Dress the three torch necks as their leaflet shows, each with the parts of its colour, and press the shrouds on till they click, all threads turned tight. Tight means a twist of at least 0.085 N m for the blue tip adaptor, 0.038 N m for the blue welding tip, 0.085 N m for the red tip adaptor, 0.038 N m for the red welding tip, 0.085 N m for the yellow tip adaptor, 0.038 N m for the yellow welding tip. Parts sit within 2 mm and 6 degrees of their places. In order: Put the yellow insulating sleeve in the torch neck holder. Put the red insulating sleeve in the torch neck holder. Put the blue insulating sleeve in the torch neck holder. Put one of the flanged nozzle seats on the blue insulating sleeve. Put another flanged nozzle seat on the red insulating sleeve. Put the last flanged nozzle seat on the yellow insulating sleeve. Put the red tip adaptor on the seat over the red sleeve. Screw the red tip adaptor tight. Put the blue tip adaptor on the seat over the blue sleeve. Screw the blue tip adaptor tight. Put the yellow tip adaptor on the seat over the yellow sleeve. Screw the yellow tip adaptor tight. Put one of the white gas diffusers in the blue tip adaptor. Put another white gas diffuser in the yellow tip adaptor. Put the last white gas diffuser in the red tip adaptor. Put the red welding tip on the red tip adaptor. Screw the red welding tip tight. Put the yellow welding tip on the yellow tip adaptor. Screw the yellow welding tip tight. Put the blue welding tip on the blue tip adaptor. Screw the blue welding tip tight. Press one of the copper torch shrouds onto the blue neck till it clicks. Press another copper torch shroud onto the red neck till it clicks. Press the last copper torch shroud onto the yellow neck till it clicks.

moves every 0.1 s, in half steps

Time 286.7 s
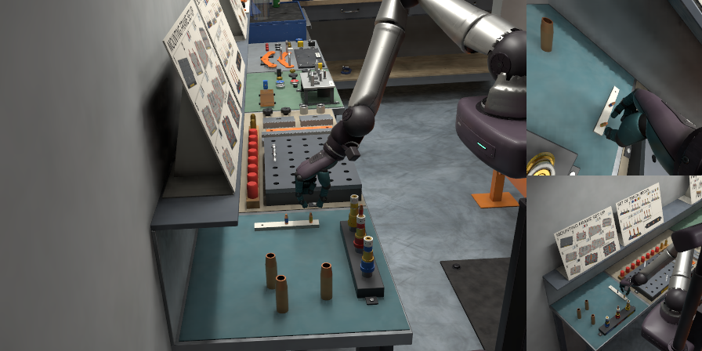C526 R521667551500600501400500499010t515529625i515565625m506543574r490540566l479539559e584547599

R498520507
hold
hold
R501500499
hold
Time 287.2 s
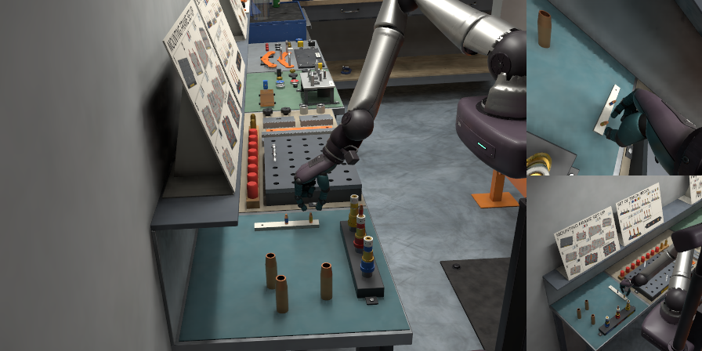C526 R520669552500600501400500499010t515529625i515565625m506543574r490540566l479539559e583550600

R501502499
R501516499e501524510
R501530499
R501538499
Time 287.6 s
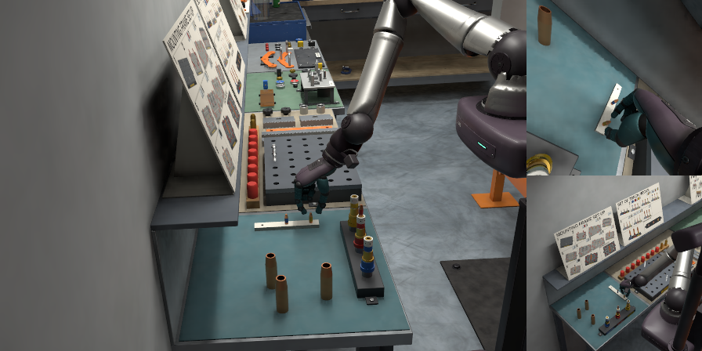C526 R520672551500600501400500499010t515529625i515565625m506543574r490540566l479539559e583553601

R503536500
R501524499
hold
hold
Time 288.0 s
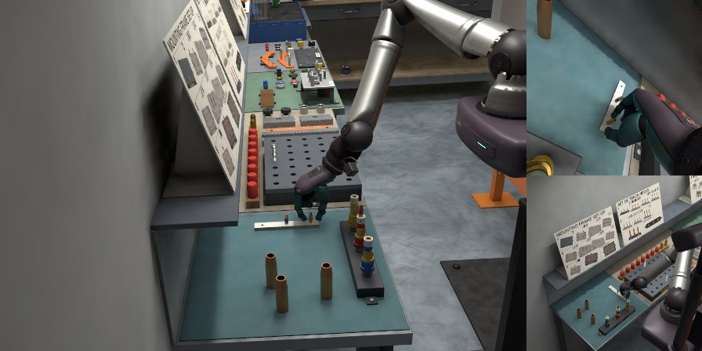C526 R520676551500600501400500499010t515529625i515565625m506543574r490540566l479539559e582558602

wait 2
Rt500506500i500497501
hold
Rt500506499i501496500
Rt500506500i501493500
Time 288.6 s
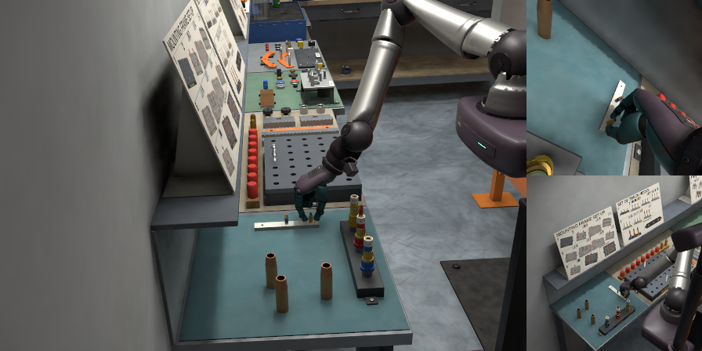C526 R520676551500600501400500499004t515534625i515562626m506543574r490540566l479539559e582558602

Rt500505500
Ri500494500
Rt500501499i500497499
Rt500506498i501493498m500500499r500500499l500500499
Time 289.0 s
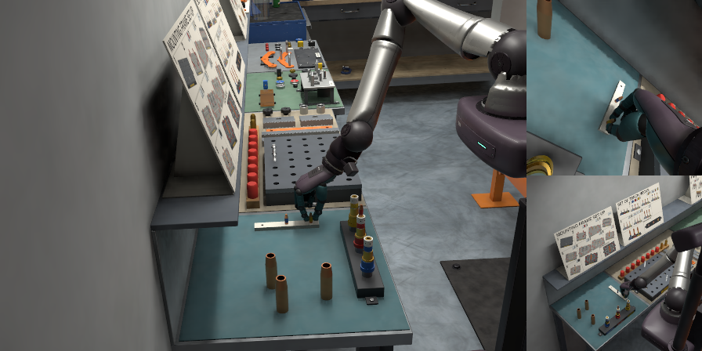C526 R520676551500600501400500499000t515537625i516558626m506543574r490540566l479539559e582558602

Rt501509496i502490496m500500497r500500497l501500497
Rt501510497
R507486496m500500497r500500497
R514464492m500500497r500500497l501500497
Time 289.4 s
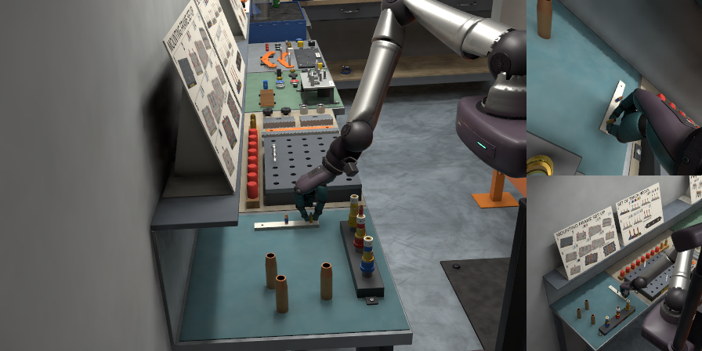C526 R520676551500600501400500499000t515538624i516557625m506543571r490540563l479539557e582558602

R527436482m500500497e520442495
R545414471m500500497r500500497
R559402460m500500497r500500497l500500498
R569398454
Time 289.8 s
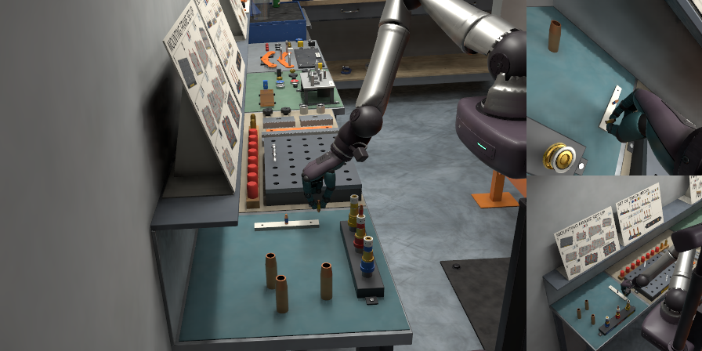C526 R526663548500600501400500499000t515538624i516557625m506544567r491540559l479539554e586547600

R573402449499500499500m500500497r500501498l500501498e537406475
R578410448e540414473
R578424448
R572440454m500501498r499501499l500501499
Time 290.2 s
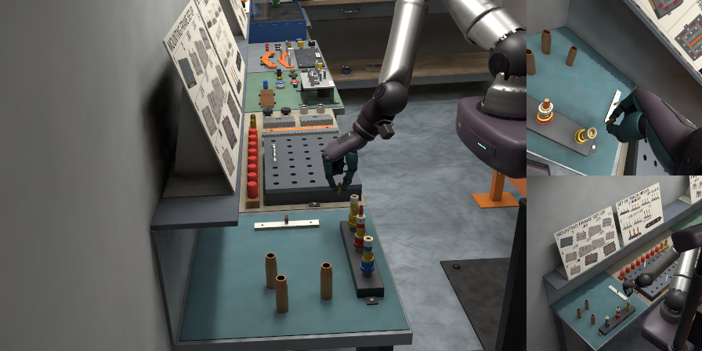C526 R538648539500600500400500499000t515538624i516557625m506544565r491541558l479540552e593532596

R556468463
R533500480
R516518490r500501499l500501499
R504518499
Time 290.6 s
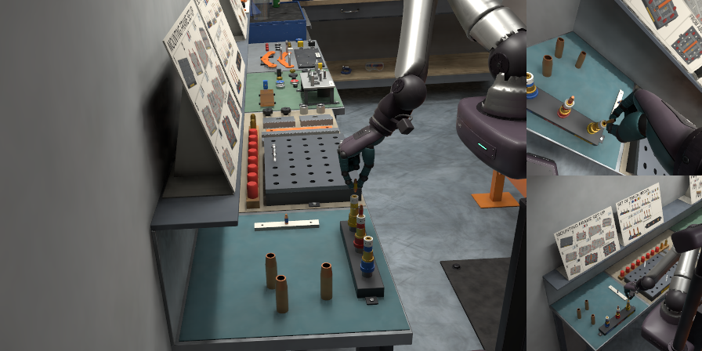C526 R545645534500600500400500499000t515538624i516557625m506545563r490542557l479541551e593530595

R501508499
hold
R501500499
hold
hold
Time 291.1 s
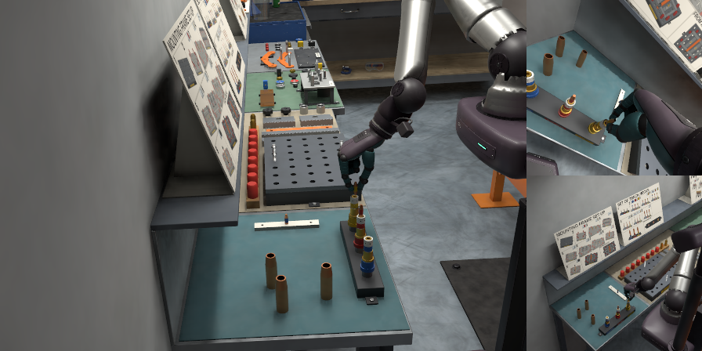C526 R545647534500600500400500499000t515538624i516557625m506545563r490542556l478542551e592531595

hold
R501500501
R501502501
R500504503
R500508500
R500510500
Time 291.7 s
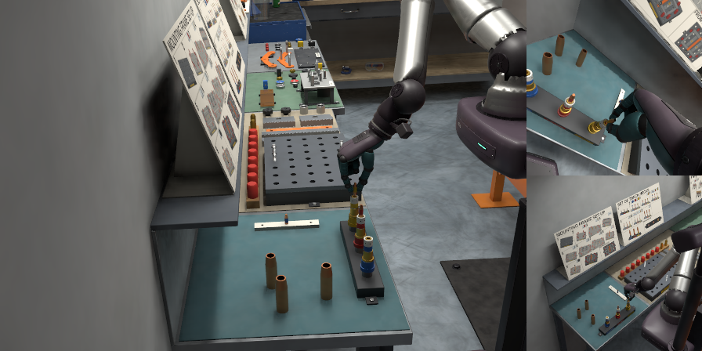C526 R545648534500600500400500499000t515538624i516557625m506545563r490542556l478542551e592532596

R501510499
hold
hold
R503498500
Rt502509497r500501500
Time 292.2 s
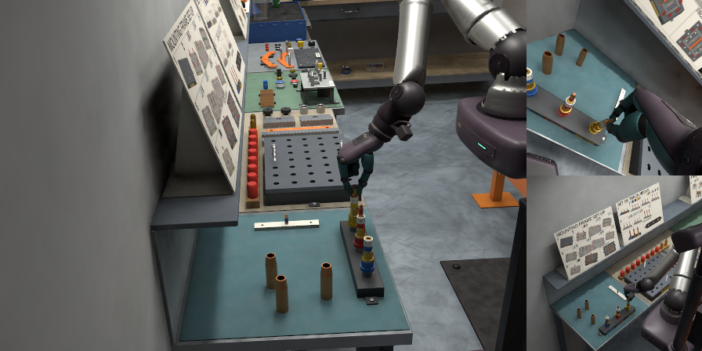C526 R545649534500600500400500499000t515538624i516557625m506545563r490542556l478542551e591534596

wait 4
Rt501507498i501493498m500500501r500500501l500500501
Rt500497500i500503500m500500502r500499502
Rt499495500i500505500m500500503l500499502
Rt496496500i503504500r500499502
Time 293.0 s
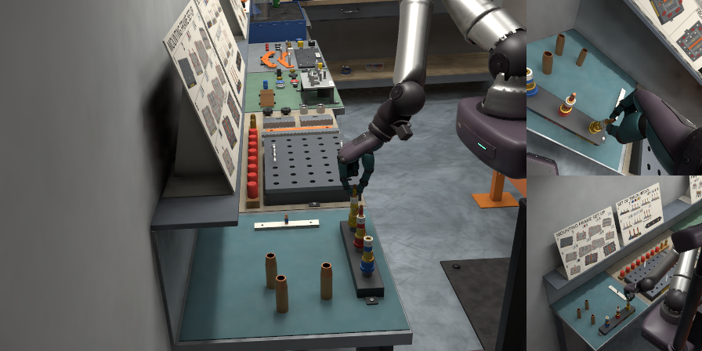C526 R545648534500600500400500499001t515536624i516559625m506545565r490542558l478542552e591533596

R501500499t493500500i507500500m500500502r500500502l501499502
Rt491504500i509496500m500500502r500500502
Rt492505500i507495500r500500502l501500502
Rt498506500i502494500m500500502
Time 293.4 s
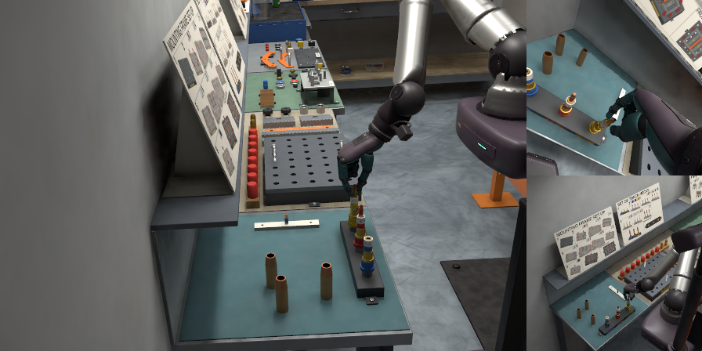C526 R545649534500600500400500499000t506537624i525558626m506545567r490542560l479541554e591534596

Rt504508499i497492498r500500501
Rt509510498i495490497r500500501
Rt509506499i496493498
Rm500500501
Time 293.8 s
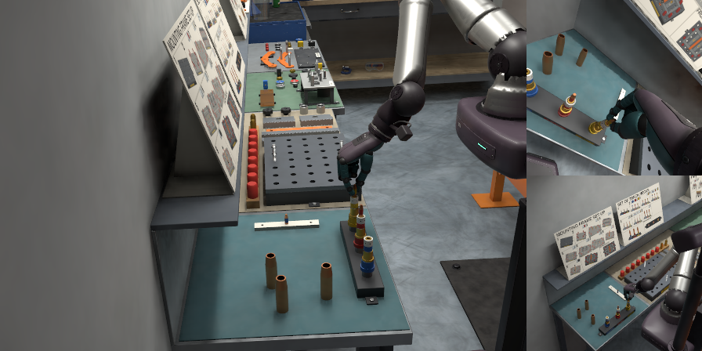C526 R545649534500600500400500499000t509542624i523555626m506545569r490542561l479541555e591534596

Rt508504499i498494498
Rt508505498i497493497l500500501
Rt508506498
Ri497492496r500500501
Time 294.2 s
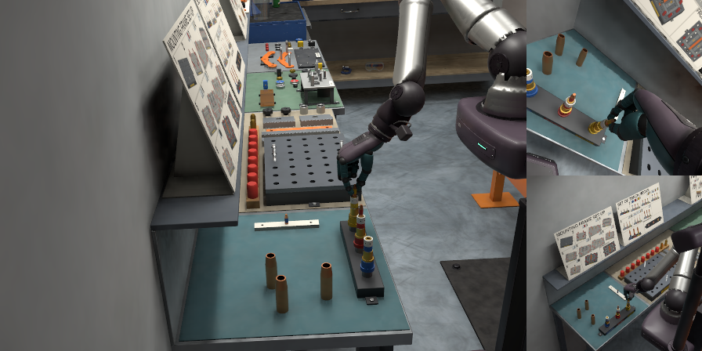C526 R545649534500600500400500499000t510540624i520556626m506545570r490542562l479541556e591534596

Rt508508497i497491496
Rt508508497
Ri499490497
Rt504499500i499500500
